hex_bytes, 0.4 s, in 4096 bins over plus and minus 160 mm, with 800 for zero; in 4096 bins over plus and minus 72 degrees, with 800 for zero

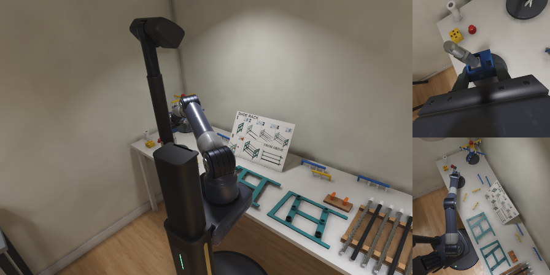R -308 766 1560, -34 79 51, 83 0 55, 53. Base. Camera 960, -5 48 88, 100 10 0

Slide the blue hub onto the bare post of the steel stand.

6C38029A18008008009A5800800800
